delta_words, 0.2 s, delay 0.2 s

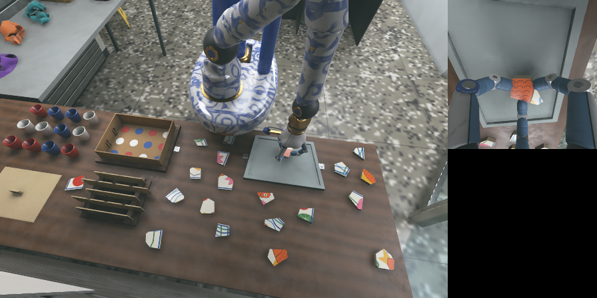R 234 720 429, 0 100 -3, 67 3 74, 36, tips 0 -26 132, 24 13 132, -22 12 132. Base. Camera 753, 0 85 53, 100 0 0

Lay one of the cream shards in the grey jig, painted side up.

R right 1 down 8 tipaway 0 close 15t500509496i486493493m513497493 B500500500
